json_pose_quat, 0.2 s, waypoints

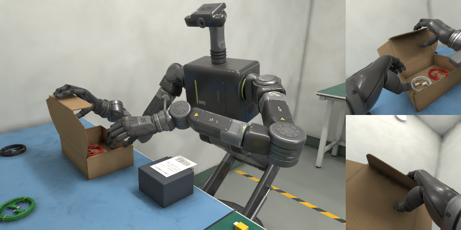R 645 -194 198, 98 5 -20, 20 1 98, 73, tips 15 3 124, 21 92 125, 4 91 125, -12 93 122, -27 94 107. L 556 -27 104, 29 -58 -76, -83 25 -50, 41, tips 16 -19 125, 21 -75 125, 4 -75 125, -12 -76 122, -28 -78 109. Base. Camera 1020 668 459, -68 -66 -31, -70 72 0
{"right": {"position": [0.645, -0.194, 0.198], "rotation": [0.437, 0.533, 0.561, 0.459], "gripper": 0.073, "thumb": [0.015, 0.003, 0.124], "index": [0.021, 0.092, 0.125], "middle": [0.004, 0.091, 0.125], "ring": [-0.012, 0.093, 0.122], "little": [-0.027, 0.094, 0.107]}, "left": {"position": [0.556, -0.027, 0.104], "rotation": [0.038, 0.509, -0.789, 0.342], "gripper": 0.041, "thumb": [0.016, -0.019, 0.125], "index": [0.021, -0.075, 0.125], "middle": [0.004, -0.075, 0.125], "ring": [-0.012, -0.076, 0.122], "little": [-0.028, -0.078, 0.109]}, "base": [0.000, 0.000, 0.000]}

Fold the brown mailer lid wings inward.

{"right": {"position": [0.632, -0.203, 0.228], "rotation": [0.403, 0.559, 0.588, 0.424], "gripper": 0.050, "thumb": [0.015, 0.016, 0.124], "index": [0.021, 0.080, 0.125], "middle": [0.004, 0.079, 0.125], "ring": [-0.012, 0.082, 0.122], "little": [-0.028, 0.095, 0.107]}, "left": {"position": [0.556, -0.027, 0.101], "rotation": [0.038, 0.510, -0.789, 0.340], "gripper": 0.049, "thumb": [0.014, -0.011, 0.125], "index": [0.021, -0.076, 0.126], "middle": [0.004, -0.075, 0.126]}}
